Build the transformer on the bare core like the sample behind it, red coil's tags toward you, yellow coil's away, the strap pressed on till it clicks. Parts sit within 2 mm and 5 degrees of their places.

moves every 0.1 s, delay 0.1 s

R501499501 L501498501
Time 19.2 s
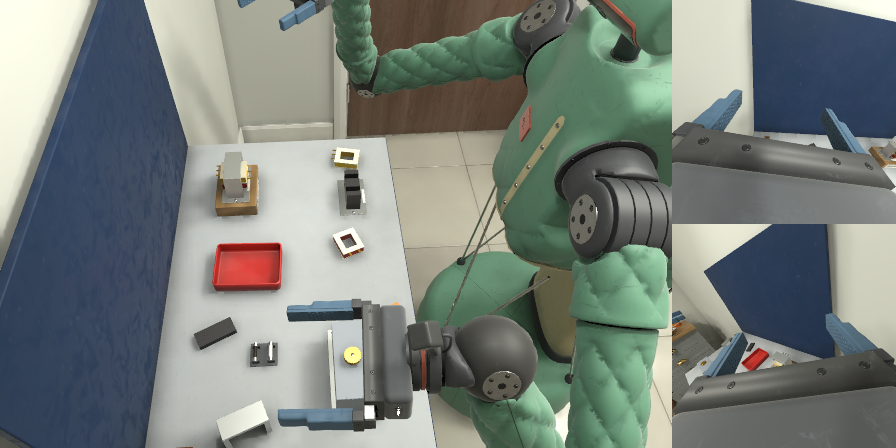C553 R465638471428507431431508572110e526745564 L483639308400507502502509600110e591738262

R501499500
R502499498
R504499493500499499500
R505499487500498497500e493495496
R507499481500497496500e490492495
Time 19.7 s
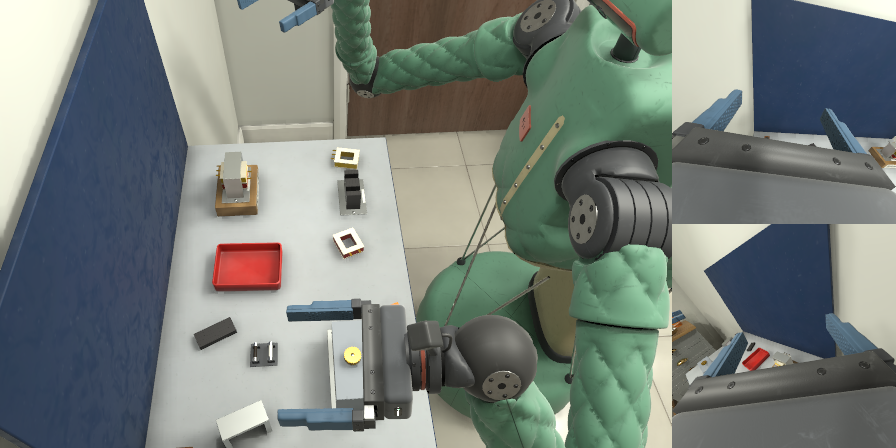C553 R465639470428508431431508572110e525744563 L483638308400507502502509600110e591738261

R509500475500496496500e488492493
R511500470500496495500e484489490
R513501466501495493500e481485488
R516502463502495493500e481483489
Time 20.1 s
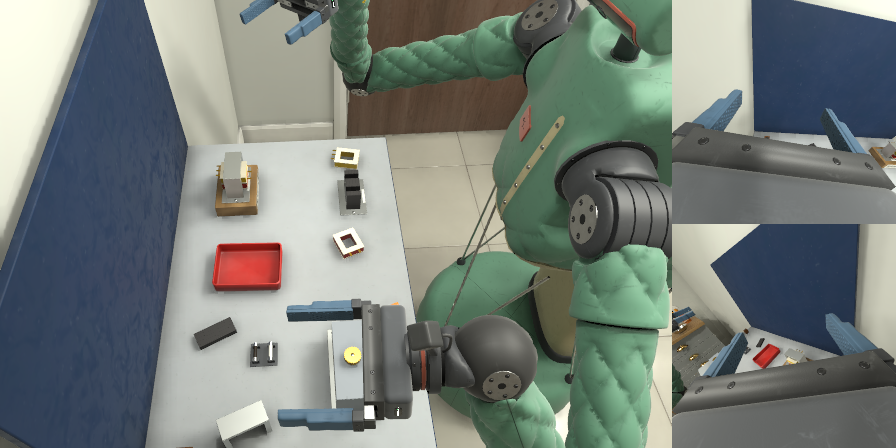C553 R468639459433512427428513569110e519740561 L483639308400507502502509600110e591738261

R519504460502495492500e480481488
R522506458503495491500e478478486
R523507456504495491500e476475485
R526510455505496490500e475472483
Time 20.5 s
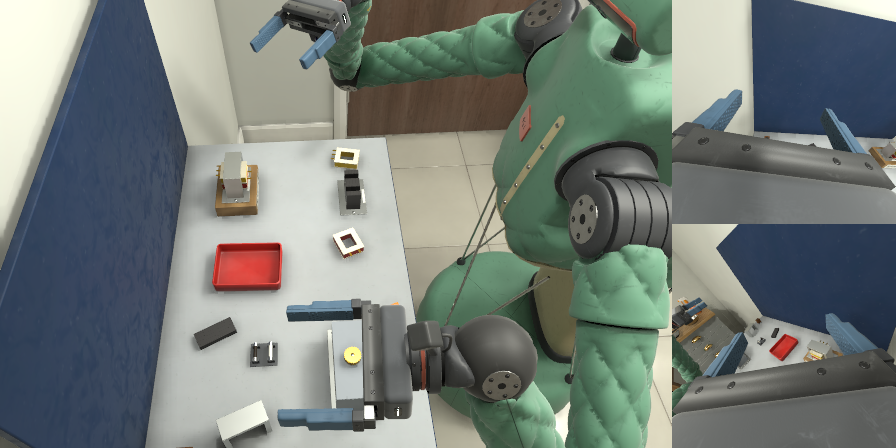C553 R475641442440522423426520564110e510731556 L483639308400507502502509600110e591738261

R528512456505497490500e476471483
R529514458506497490500e478468483
R530517461508498491500e478466484
R531520463508499491500e479464483
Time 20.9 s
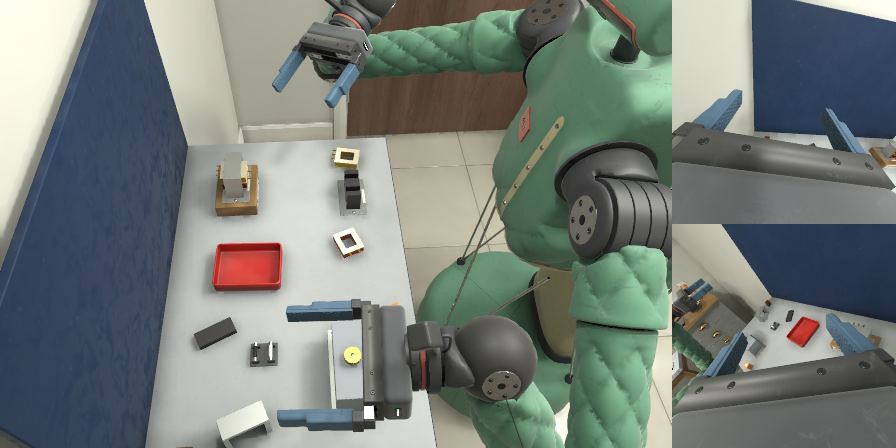C553 R486647422448536423426526562110e499718549 L483639308400507502502509600110e591738261

R530523466509501491500e480464482
R529524470510502492500e481462483
R528526475510503493500e484461482
R525527481510505494500e486463483
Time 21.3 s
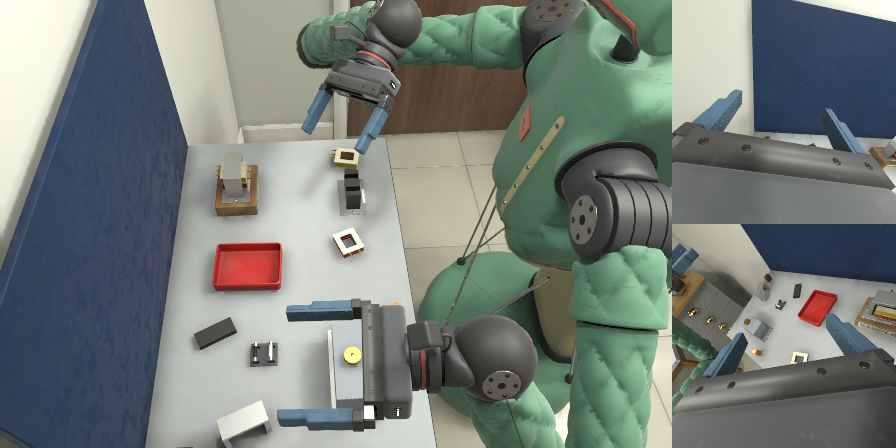C553 R498657406452552429430526567110e490701541 L483638308400507502502509600110e591738261

R523527484510506495500e487462483
R520527489510506496500e490463483
R518527493510506497500e492464484
R515526496510507498500e492465487
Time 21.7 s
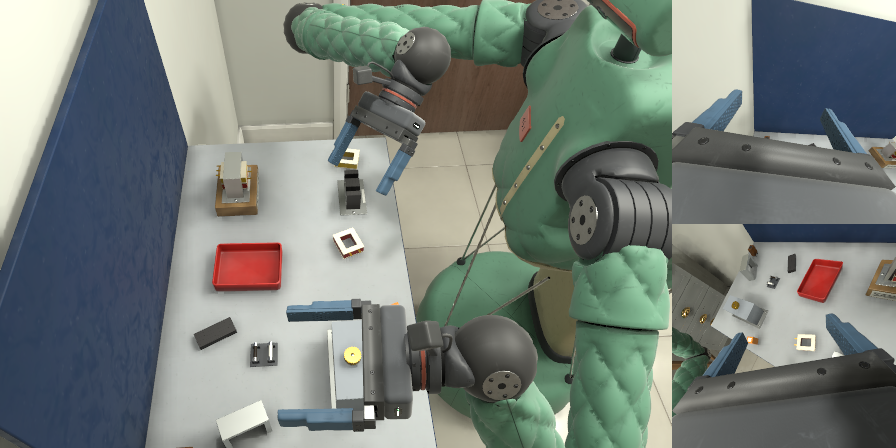C553 R507670399451565442438521576110e485684534 L483639308400507502502509600110e591738261

R512524500509508499500e494468487
R510522502508508500500e495471488
R508520504507507500500e498470489
R506518505507507500500e498474490
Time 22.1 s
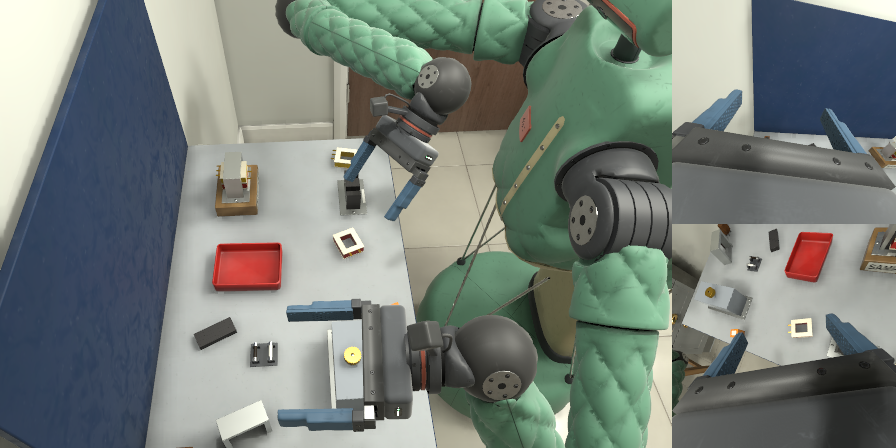C553 R512681398447573457447511584110e482669527 L483638308400507502502509600110e591738261

R504514506506506501500e499478491
R503513506505505501500e500483492
R502509506503505501500e500487495
R502506505503504501500e499490496
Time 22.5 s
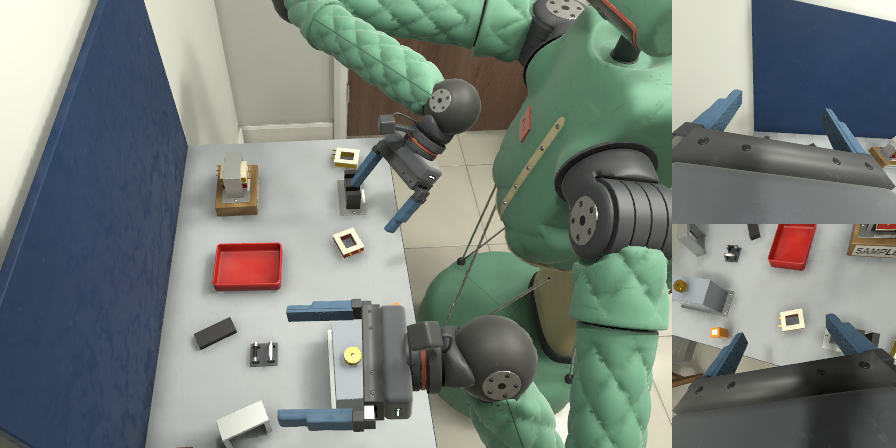C553 R513687399443575467455504589110e481658524 L483639308400507502502509600110e591737261

R502504504e500494498
R501502503501501501500e500498500
hold
hold
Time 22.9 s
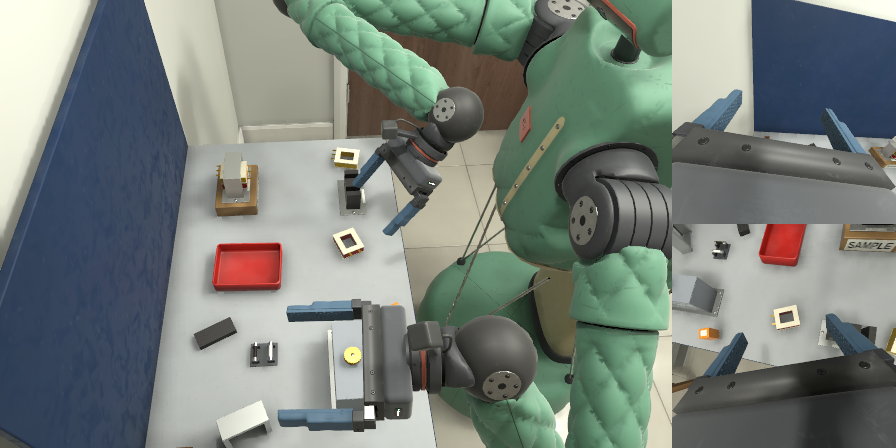C553 R514691401440575473459500591110e481655522 L483639308400507502502509600110e591738261

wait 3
R502498501
R502497501
hold
hold
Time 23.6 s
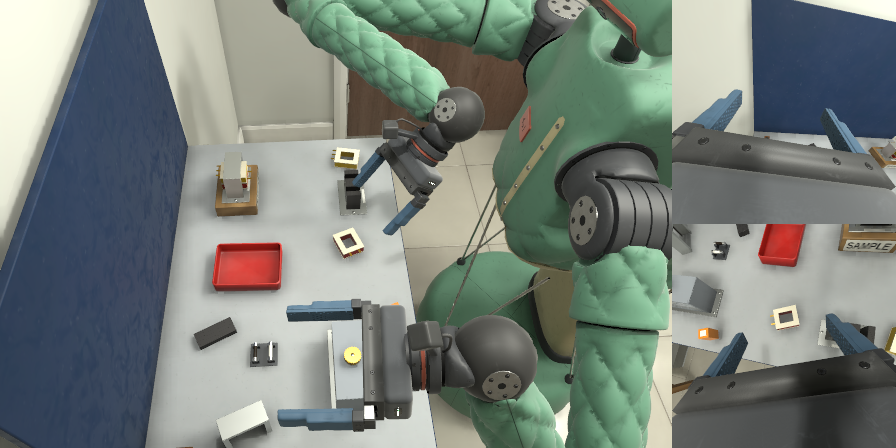C553 R514690401440575473459500591110e481654522 L483639308400507502502509600110e591738261

hold
R499511500
R496523498
R494527498
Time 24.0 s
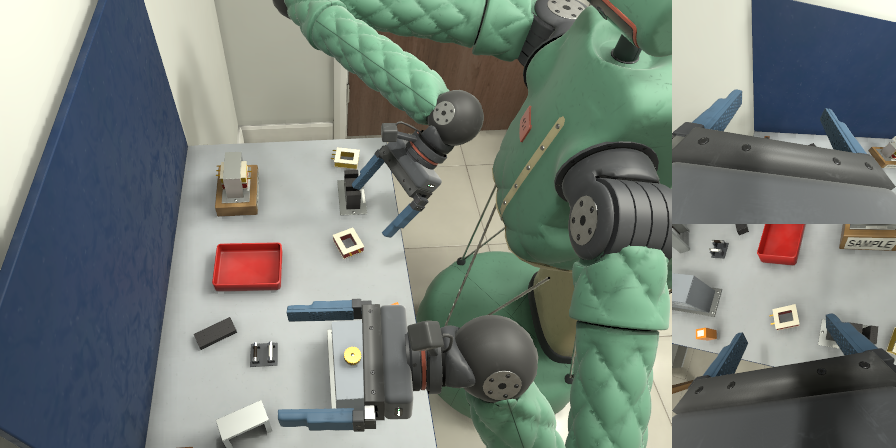C553 R513694401440575473459500591110e481655522 L483638308400507502502509600110e591737261

R495522498500500500460e499516502
R497517499500500500460e500510501
R498511500500500500460
R499505500500500500471
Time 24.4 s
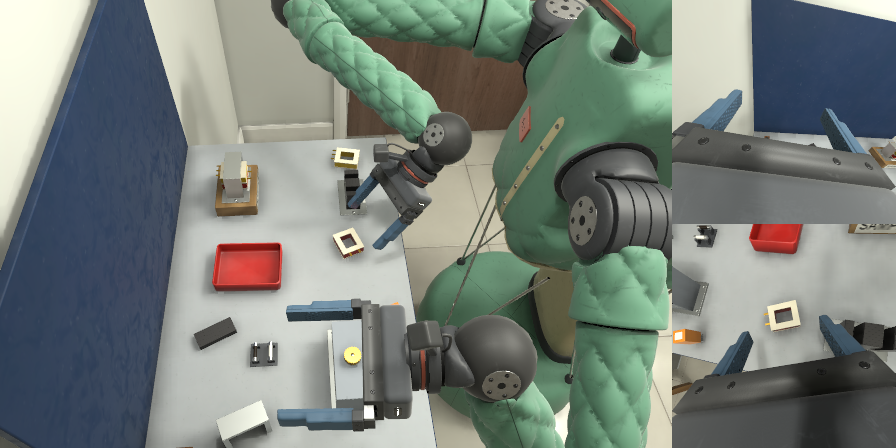C553 R511703400440575473459500591083e481662522 L483639308400507502502509600110e591737261

hold
hold
hold
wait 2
R499505500
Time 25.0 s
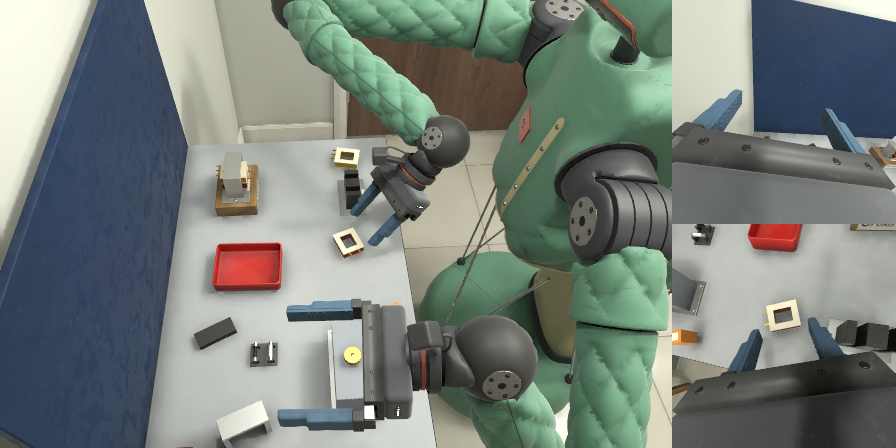C553 R511704400440576473459500591064e481663523 L483638308400507502502509600110e591737261

R498512500
R497514500
R497512499
R498509499
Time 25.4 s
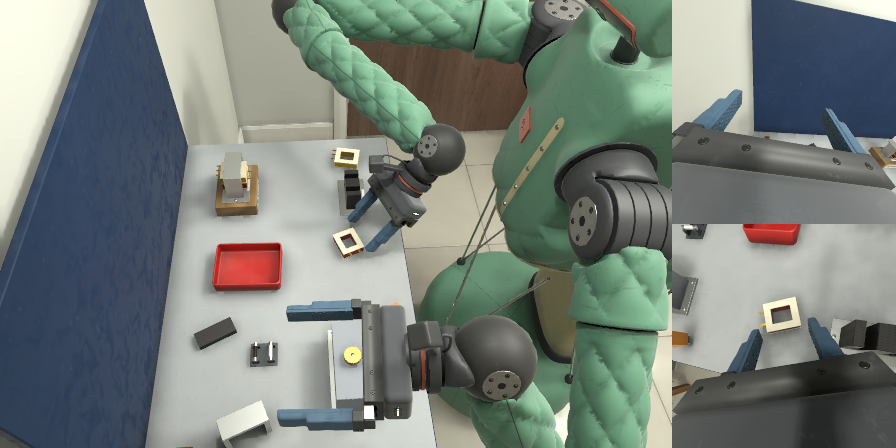C553 R509709399440576473459500591064e481666523 L483639308400507502502509600110e591737261

R499506500
hold
hold
R501499501499500500472
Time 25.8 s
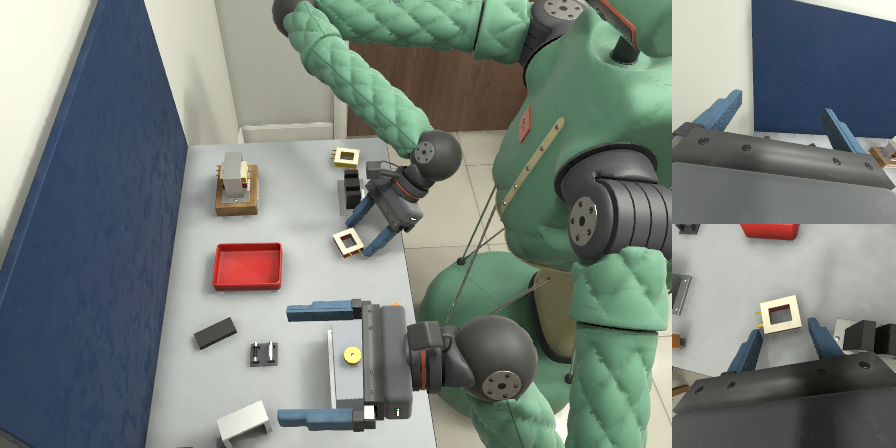C553 R508711399440576473459500591064e481668523 L483639308400507502502509600110e591737261

hold
R501498501500500500500
hold
hold
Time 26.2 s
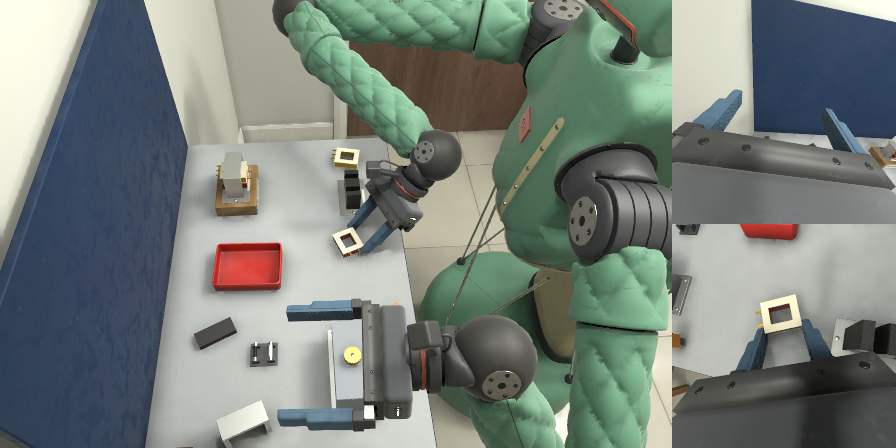C553 R508711399440576473459500591048e481669523 L483639308400507502502509600110e591737261

hold
R501489501
R501480500500499500500
R502475499500493500500e502485509
R502475500500487500500e504485522
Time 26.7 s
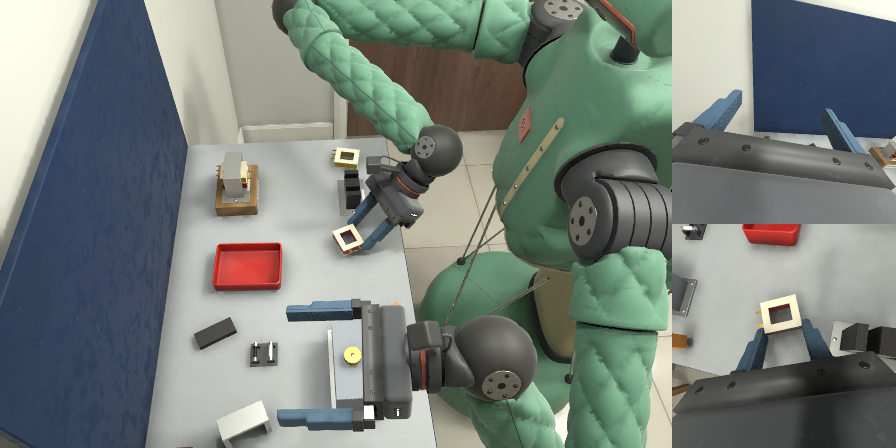C553 R509708399440576473459500591048e481666523 L483638308400507502502509600110e591737261

R501478506499483500500e508491536
R500485512499481500500e512500545
R499490517500481501500e514502550
R499494519500481500500e517505552
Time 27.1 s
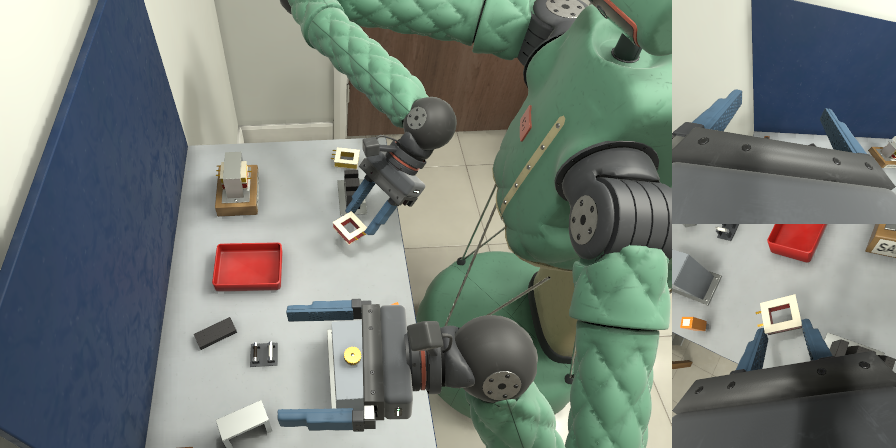C553 R509699401448576460439500579048e484661536 L483638308400507502502509600110e591737261

R499494519500481500500e520505550
R500496520500481500500e522507550 Le500502499
R499497520499481500500e524506547
R499494520499481500500e524504546
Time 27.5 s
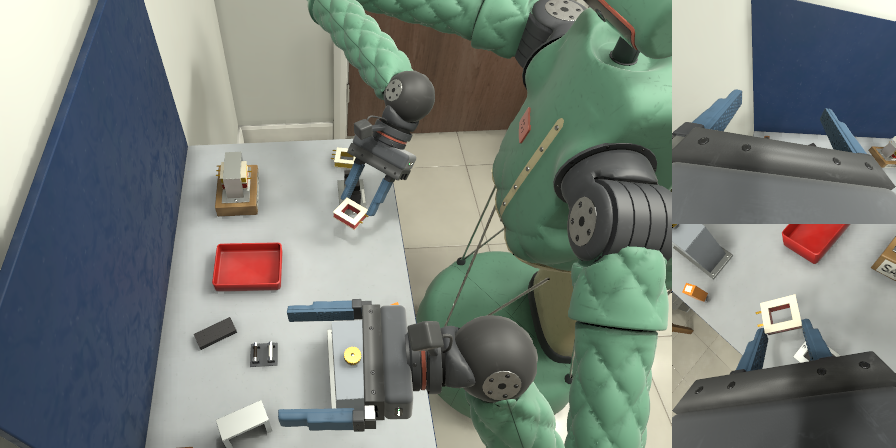C553 R508698409461576448419500559048e493663557 L483639308400507502502509600110e591738261

R500497521500481500500 Le501504503
R499496521500481500500
R499498521500482500500
R499496521500482500500
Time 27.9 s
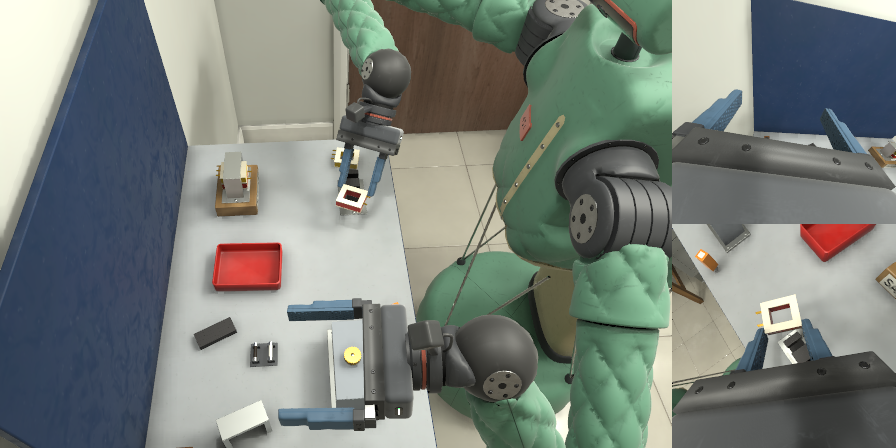C553 R508697417477576439406500534048e503664575 L483639308400507502502509600110e591738262

R500498521500481500500
R500499521500482500500e519506523 Le499500500
R499500520500484500500e516507519
R500501516499488500500e512508513
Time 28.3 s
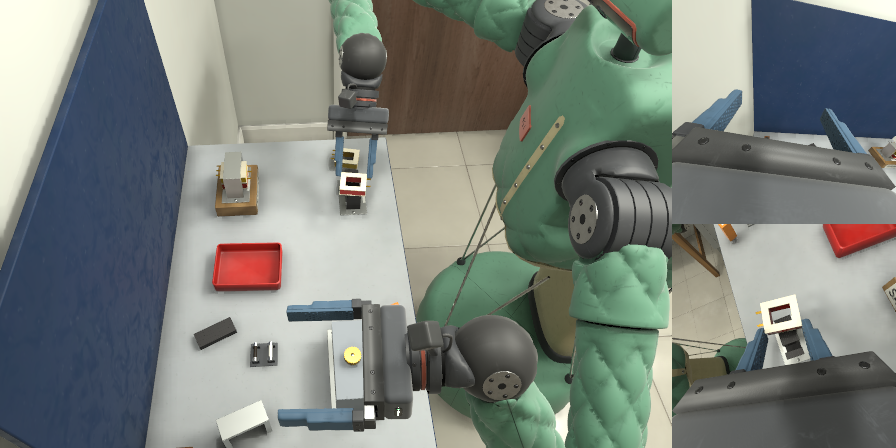C553 R507696426495576435400500508048e513665587 L483638308400507502502509600110e591738262

R500503512500492500500
R500504508
R500502504500499500500
R501501502
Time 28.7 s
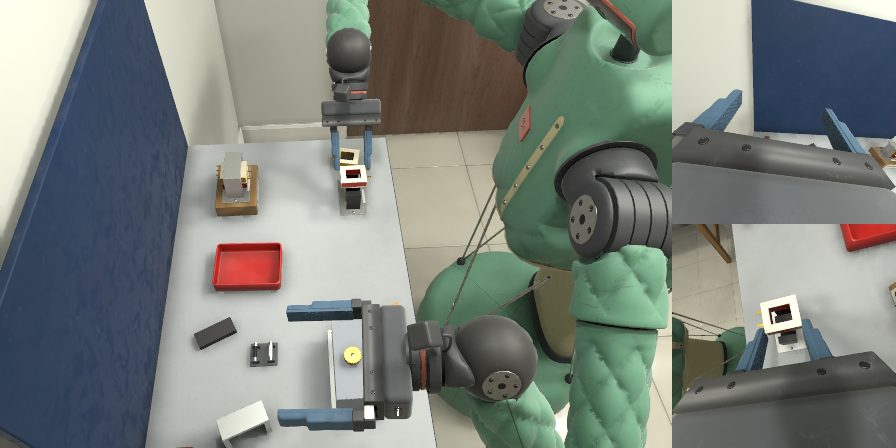C553 R507698431503576435400500495048e517668592 L483638308400507502502509600110e591738261

hold
hold
hold
R501501501
R500503501500501500500
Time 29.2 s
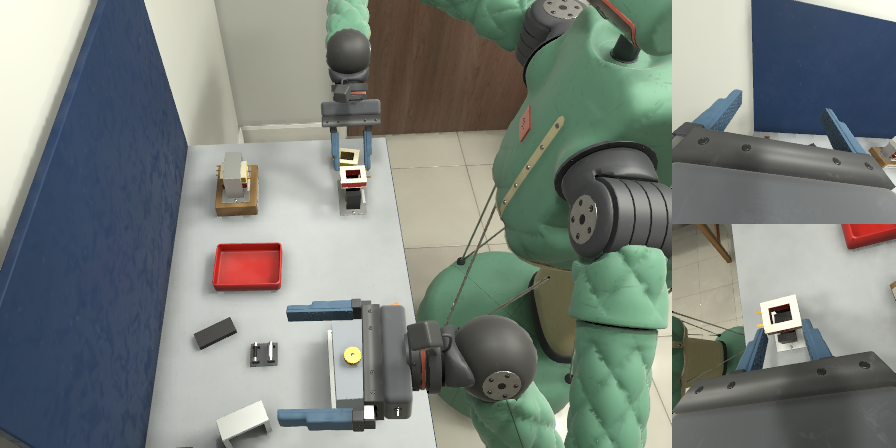C553 R507698432503576435400500495048e518668592 L483638308400507502502509600110e591738261

R500504501
R501504501
R501505501
R501504501
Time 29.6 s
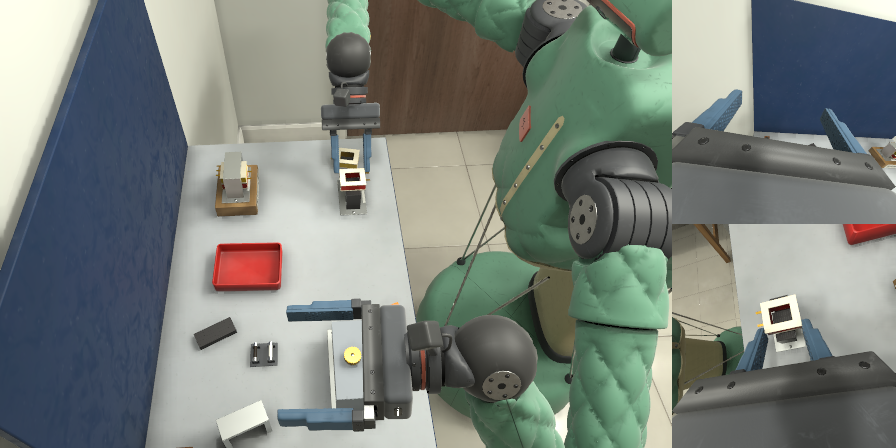C553 R506700432503576435400500496048e518669592 L483638308400507502502509600110e591738261

R501504501
R501504501
R501505501
R501504501
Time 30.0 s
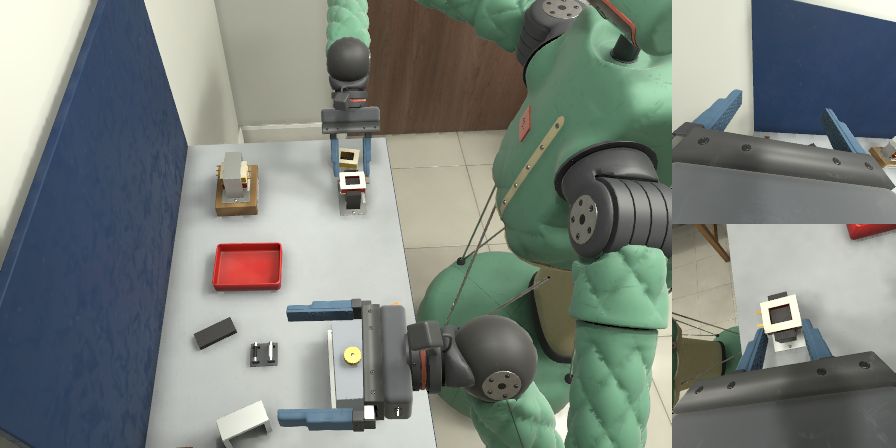C553 R506703432503576435400500496048e518671592 L483638308400507502502509600110e591738261

R501504501
R501505501
R501505501
R501504501
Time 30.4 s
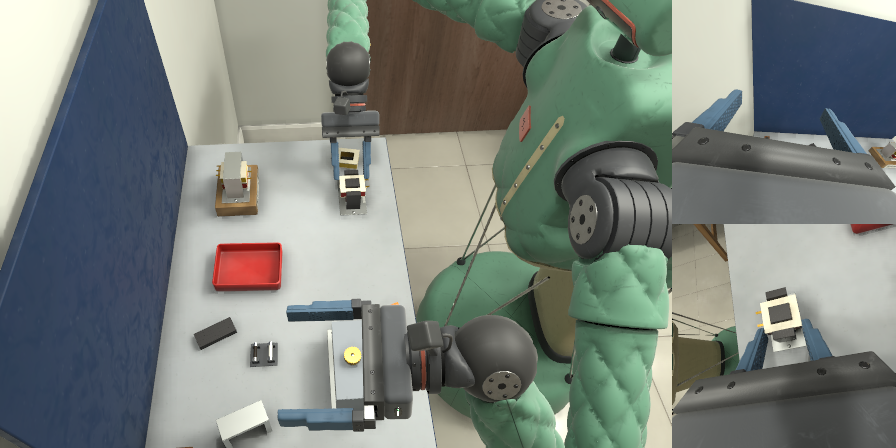C553 R506706432503576435400500496048e518672592 L483638308400507502502509600110e591738261

R501504500
R501504500
R501503501
R501502501
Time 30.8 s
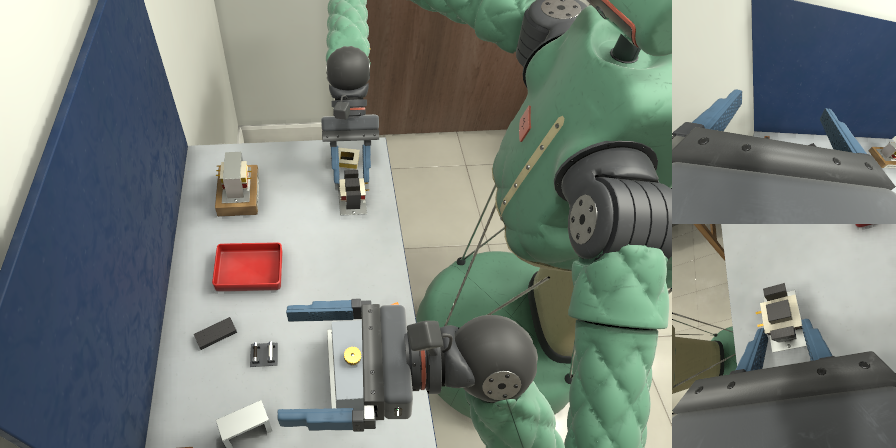C553 R506708432503576435400500496048e518674592 L483638308400507502502509600110e591738261

hold
hold
R501500501500500500515
R501500501500500500513
hold
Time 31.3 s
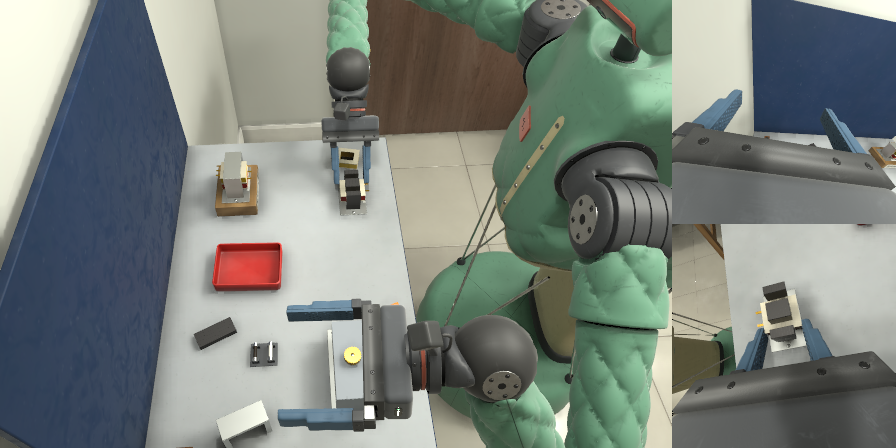C553 R506708432503576434400500496048e518674592 L483638308400507502502509600110e591738261

hold
R501497501
R501491503
R500485507500501500500e504491505
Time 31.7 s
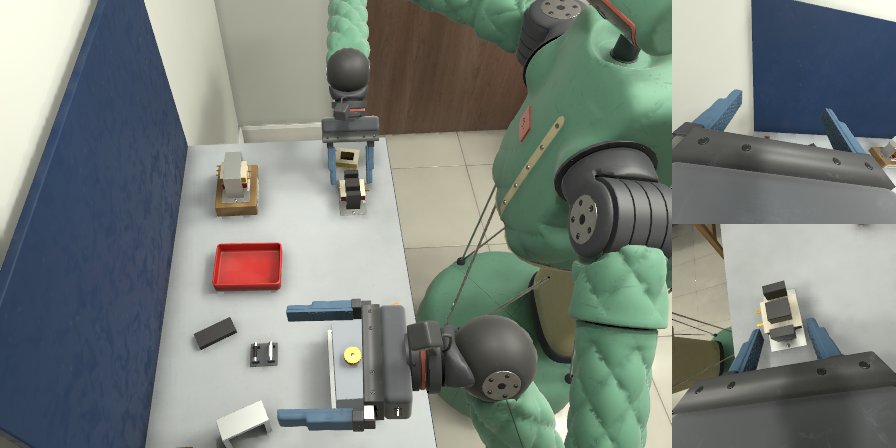C553 R506708432503576435400500496061e518674592 L483639308400507502502509600110e591738261

R500483517500503500500e513489513
R501484527500506500500e524491523
R501489535500508500500
R500494539500508500500
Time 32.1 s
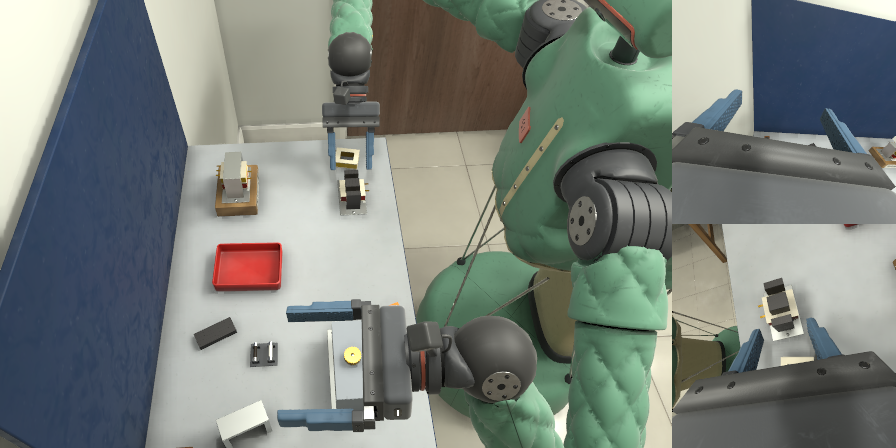C553 R506703438500576435400500501061e525670599 L483639308400507502502509600110e591738261

R500500537500507500500
R500499532500506500503
R500501525500505500500
R500503520500504500500
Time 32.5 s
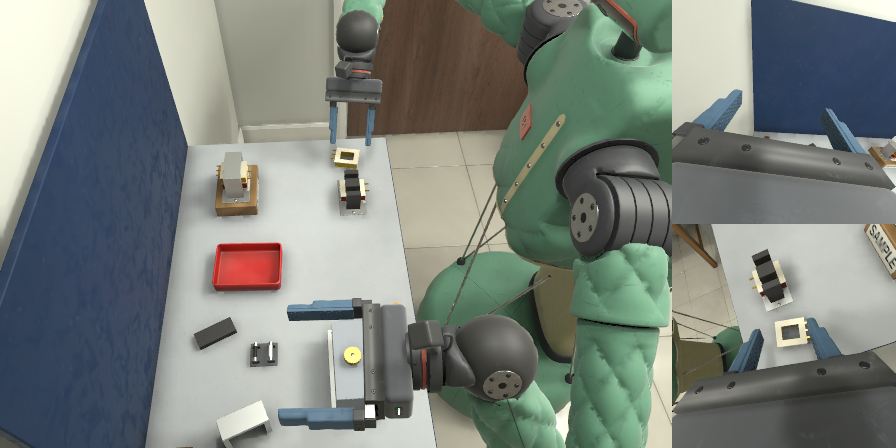C553 R506701454493575435401500512061e541670611 L483638308400507502502509600110e591738262

R501505513500503500500
R501506508
hold
hold
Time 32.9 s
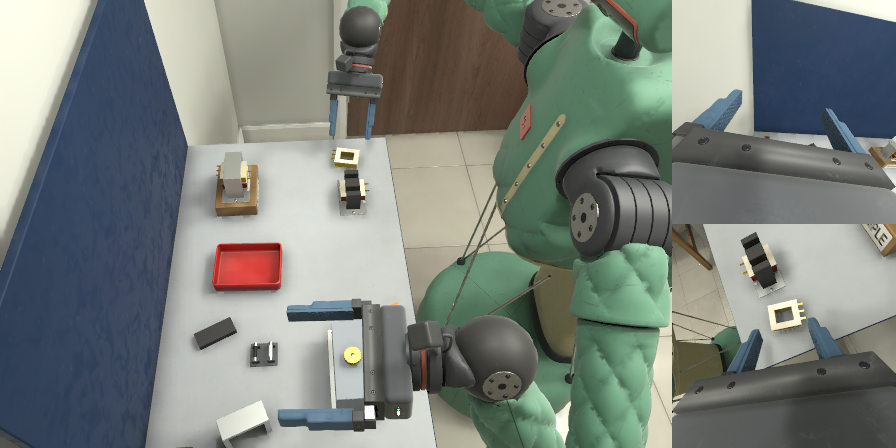C553 R506704459490575435401500516064e548671615 L483638308400507502502509600110e591738262

hold
R500506499e497500499
R500513497
R500514497
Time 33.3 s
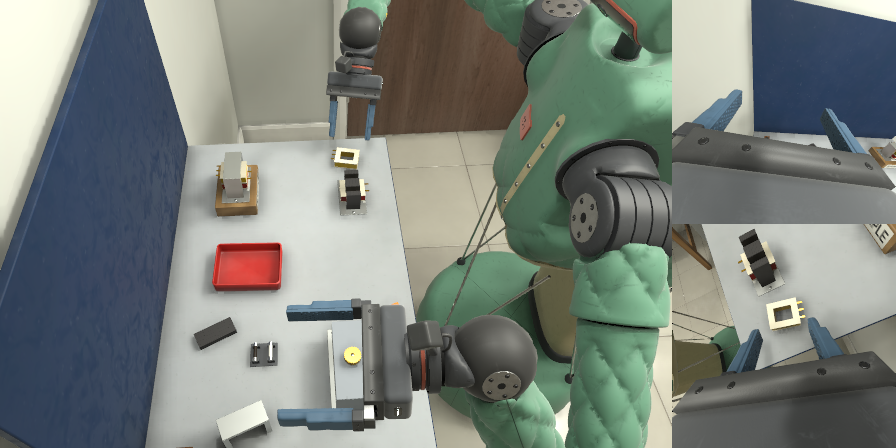C553 R506705459490576435401500516064e548671615 L483638308400507502502509600110e591738262

R500511497
R500509498500500501500
R501506499
R501503500
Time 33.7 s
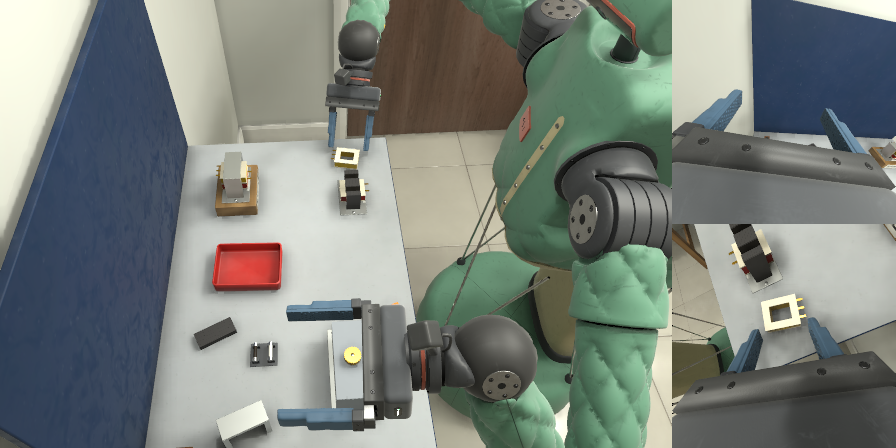C553 R505711458490576435401500516064e547673614 L483638308400507502502509600110e591738261

hold
hold
R501499500500500500472
R501498501
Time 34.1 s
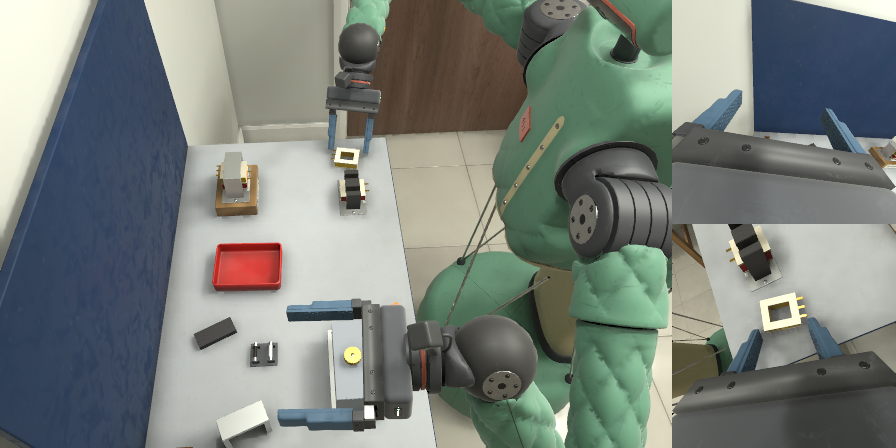C553 R506712458489576435401500516064e546674614 L483638308400507502502509600110e591738261

hold
hold
hold
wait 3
R501490500
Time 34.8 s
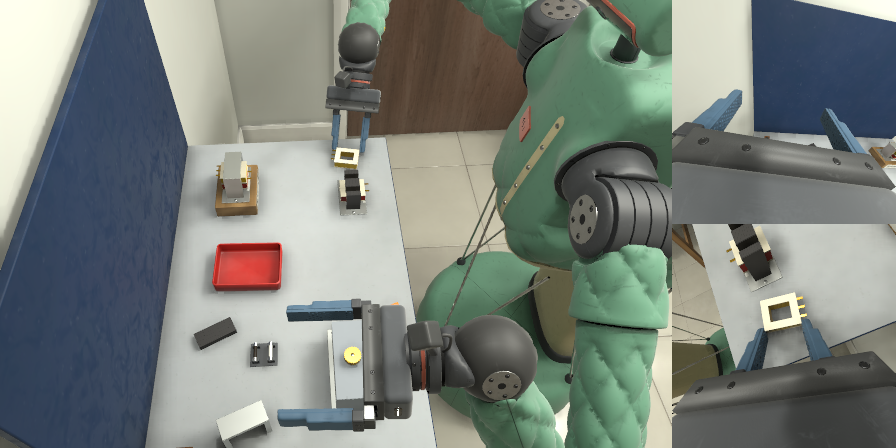C553 R505711458489576435401500516048e546674614 L483638308400507502502509600110e591738261

R501479500
R501469496500497500500
R502466489500494500500
R502470475500492500500e467486479
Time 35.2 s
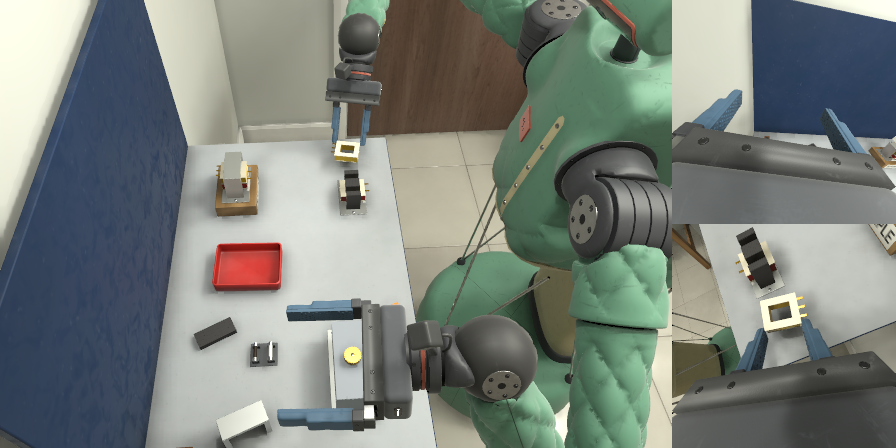C553 R506704457490576435401500515048e545671613 L483638308400507502502509600110e591738261

R502479463499491500500e456490469
R502486458499491500500e454496465
R503492462499493500500e460499466
R503499471500494500500e469502473
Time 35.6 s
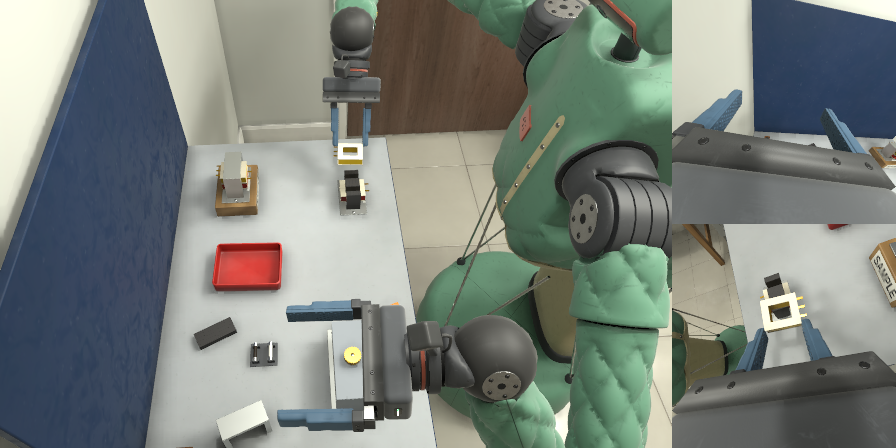C553 R506695443499576435400500502048e529666602 L483639308400507502502509600110e591738262

R503505479500495500500e477505479
R501508488
R501508495
R501504500
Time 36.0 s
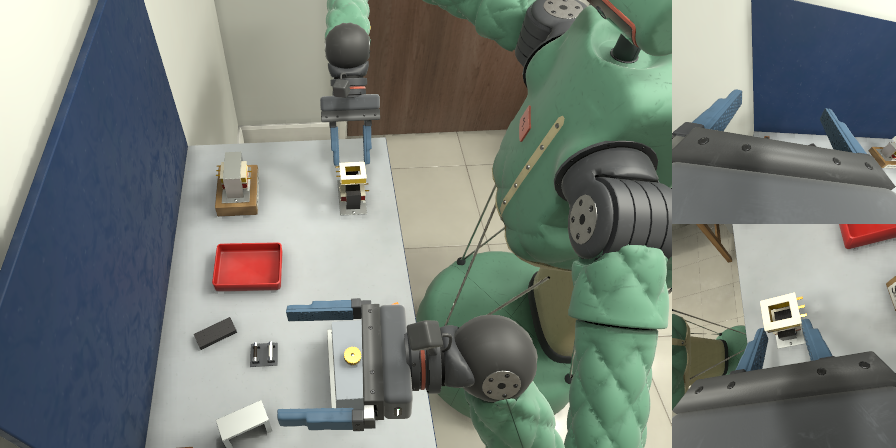C553 R506697433504576435400501495048e519667593 L483639308400507502502509600110e591738261

hold
hold
R501499500
hold
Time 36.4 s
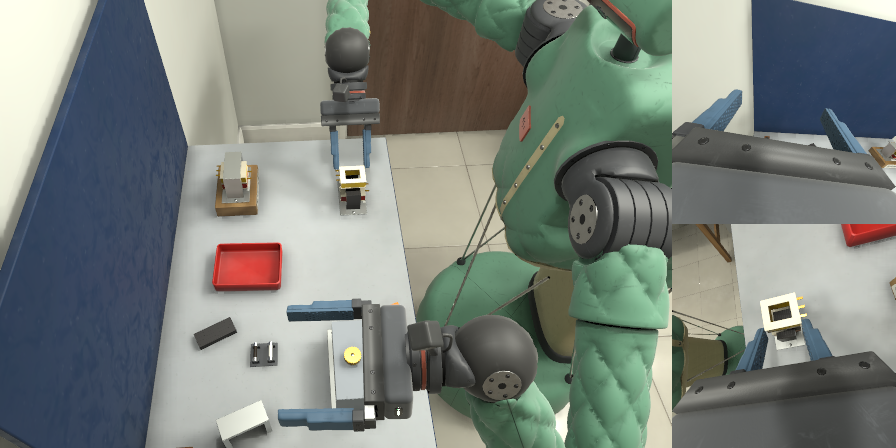C553 R506698433503576435400500495048e518668593 L483638308400507502502509600110e591738261

R501500501499500501500
R501502501
R501503501
R501504501
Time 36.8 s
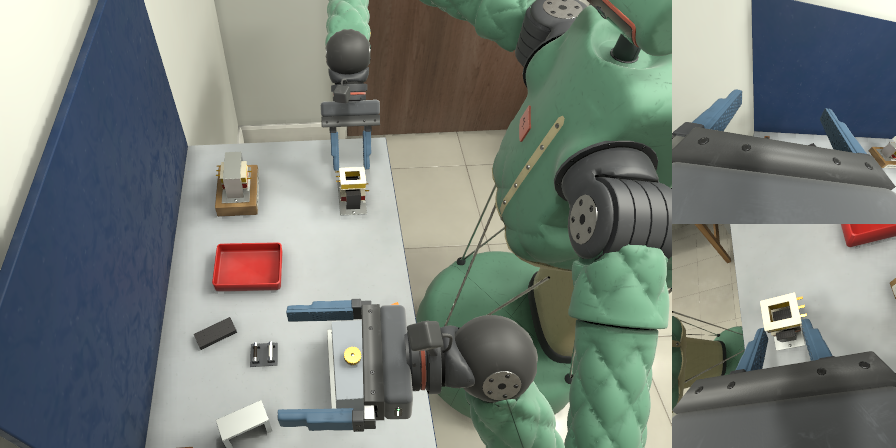C553 R506699432503575434400500495048e519669593 L483638308400507502502509600110e591738261

R501504501
R501504501
R501504501
R501504501
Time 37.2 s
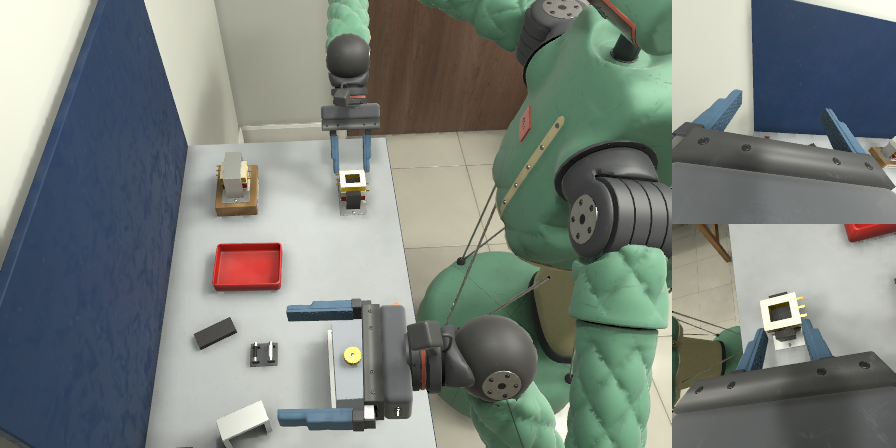C553 R506701433503575434400500495048e519670593 L483638308400507502502509600110e591738261

R501504501
R501504501
R501503501
R501502500
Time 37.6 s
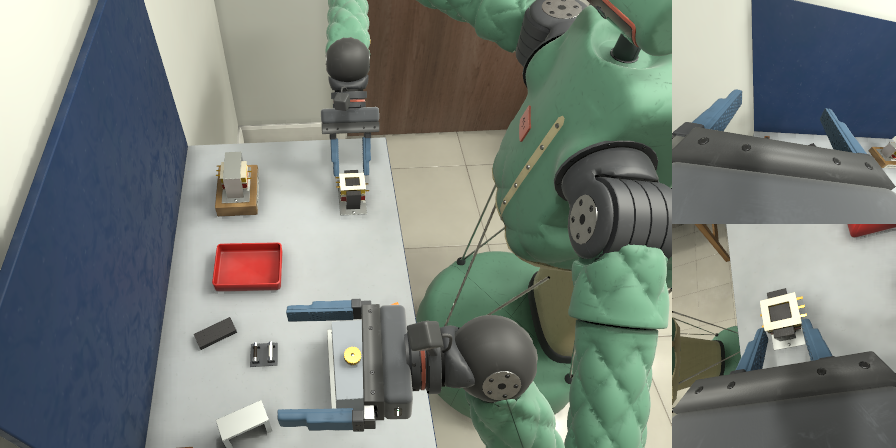C553 R506704433503575434400500495048e519671593 L483639308400507502502509600110e591738261

R501501500
hold
hold
R501499501
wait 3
R501499501500500500514
R501499501500500500513
hold
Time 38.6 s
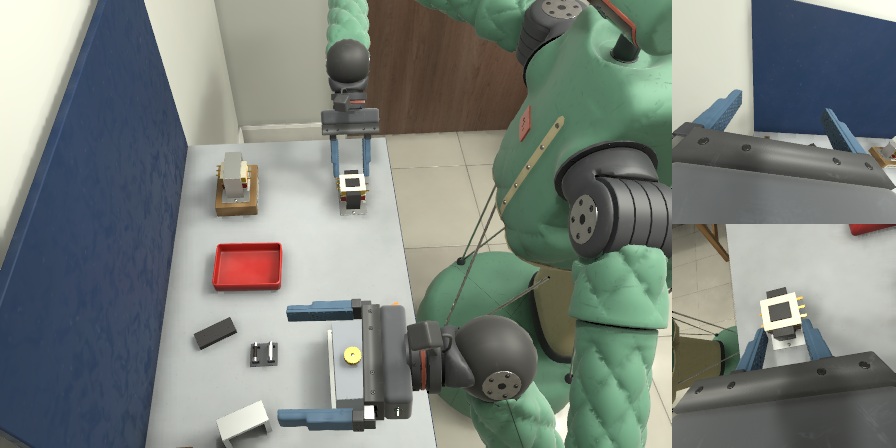C553 R506704433503575434400500495048e519672593 L483638308400507502502509600110e591738261

hold
R501495501
R501487503
R499479501500502500500
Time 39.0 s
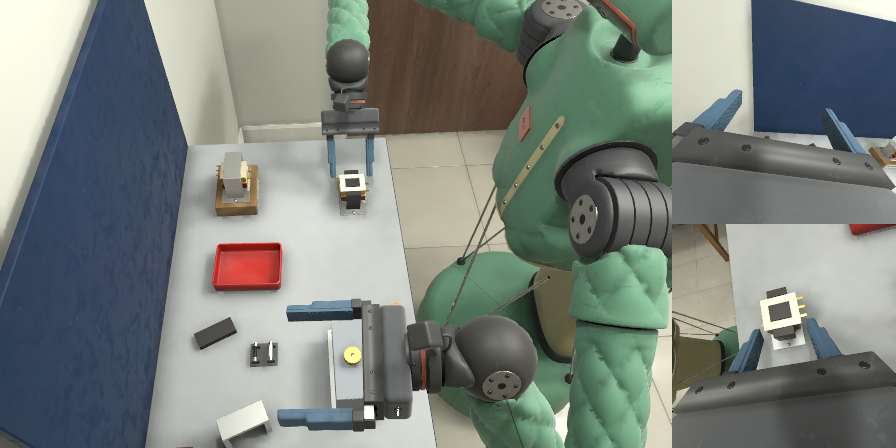C553 R506704433503575434400500495061e519672593 L483639308400507502502509600110e591738261

R494475494500505500500
R487478482499509500500
R478489468499514500500e472489469
R472499458499516501500e465492458
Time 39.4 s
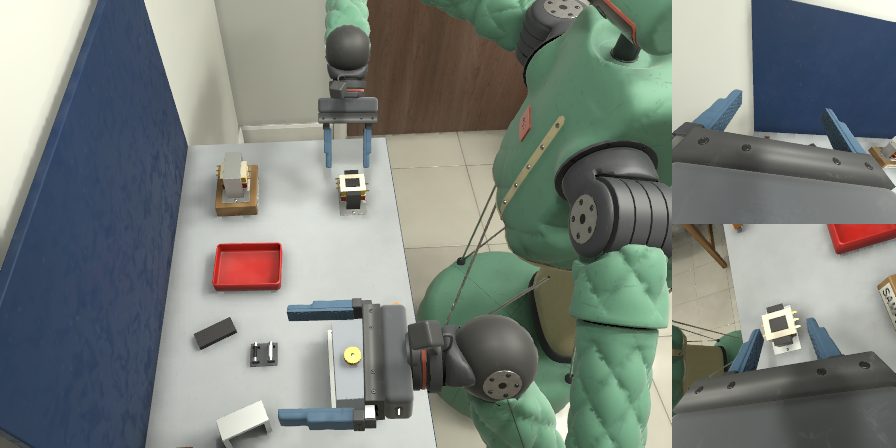C553 R503695430498575434400500503061e516667590 L483638308400507502502509600110e591738262

R470503454499518501500e464495453
R470504456499518500496e466499452 Le499501498
R470502456499518501500e468500450
R470501456498518501493e470501447 Le502500503
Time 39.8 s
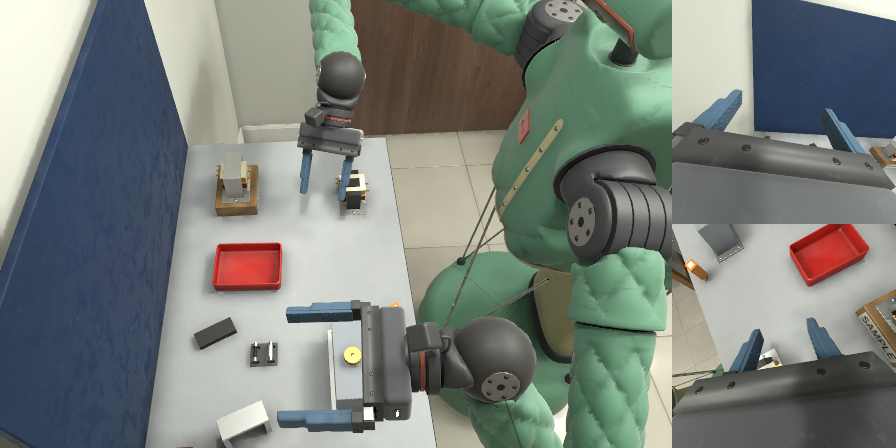C553 R490696411482575436404500528061e501664571 L483639307400507502502508600110e590738261

R470506455499518501500e471507445
R468503454499519501496e473504442 Le502501503
R470505456499519501500e477506441
R469504456499519501496e480505440
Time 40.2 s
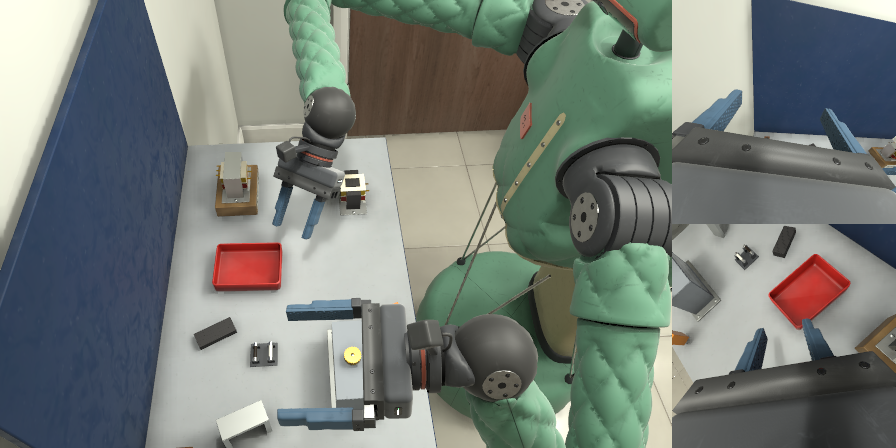C553 R476698391465574442414500552050e489663549 L483638308400507502502509600110e591738262

R469501457499518502500e483504441
R471503458499517502497e486506442
R472503459499517502500e489502441
R474505462499516501500
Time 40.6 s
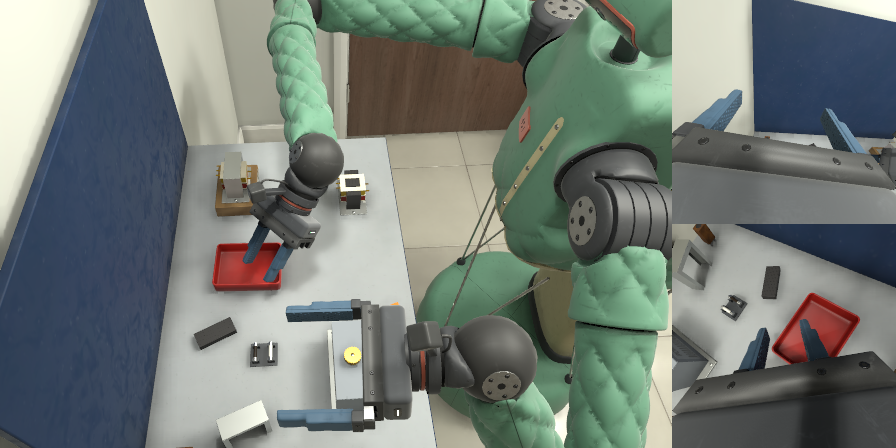C553 R462700372451573452431500572043e481665524 L483638308400507502502509600110e591737261

R476504466499515501500
R480503473500512501500
R484504478500509501500
R487505483500506501500
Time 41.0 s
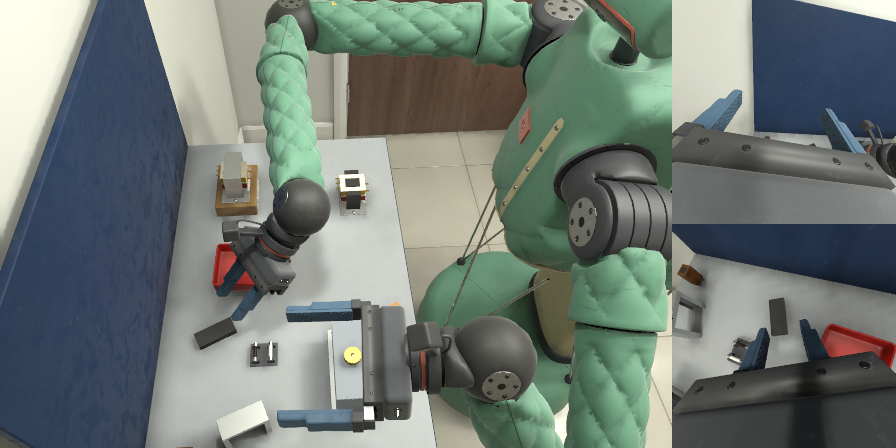C553 R452702357441572463447500585043e479665504 L483639308400507502502509600110e590737261

R491505490
R495504494
hold
hold
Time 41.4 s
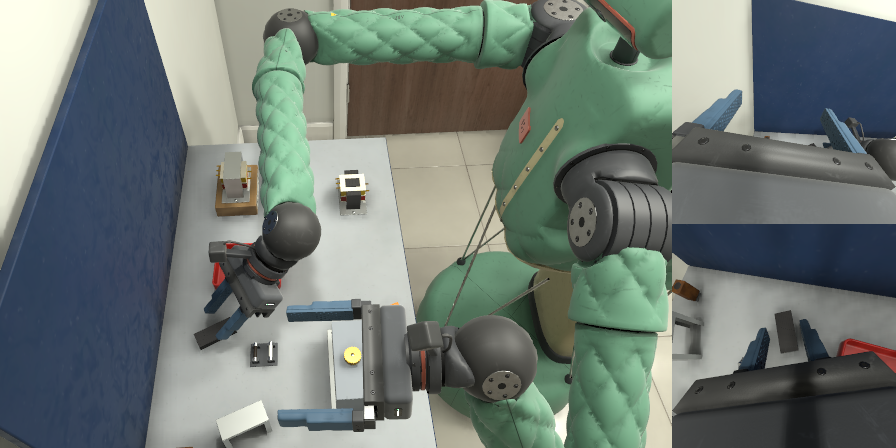C553 R447705352439572467452500588043e478667496 L483639308400507502502509600110e590737261

R501499501
hold
hold
R498506500
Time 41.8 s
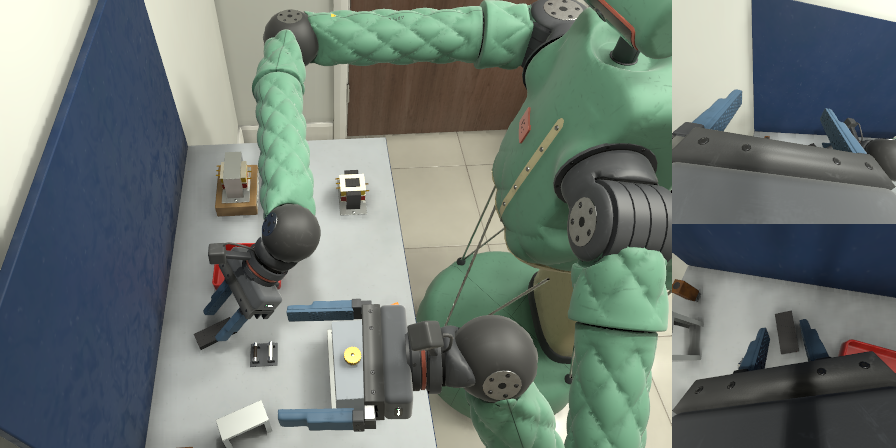C553 R447705352439572466452500588043e478667496 L483638308400507502502509600110e590737261

R496513498
R496514498
R497508499
R499503500499500500500
